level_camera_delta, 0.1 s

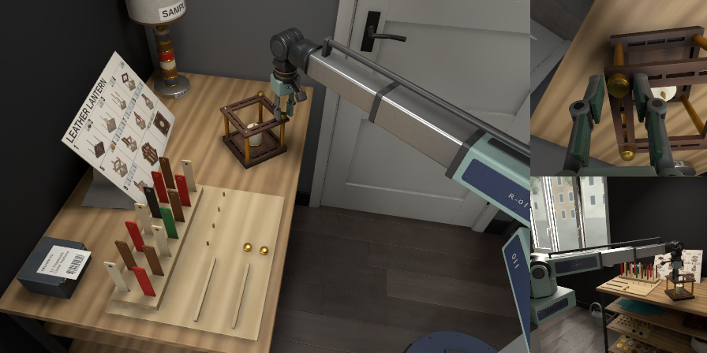R 64 756 958, 0 100 0, -88 0 -48, 31. Base. Camera 917, 1 74 68, 100 -1 0

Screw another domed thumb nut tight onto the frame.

R500500500500496500481 B500500500
